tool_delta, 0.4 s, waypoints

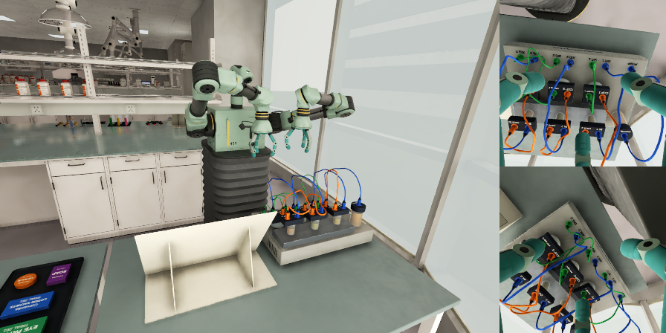R 62 305 1067, 2 100 -6, 66 3 75, 84, tips 0 -50 146, 43 25 146, -43 25 146. L 247 288 1125, 0 100 0, 53 0 85, 84, tips 0 50 147, 43 -25 146, -43 -25 146. Base. Camera 658, 1 33 94, 100 -4 0

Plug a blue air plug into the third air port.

R531496488499505538499t500501500i499500500m500500500 L501500500500500500501t500499500i500500500m500500500 B500500500
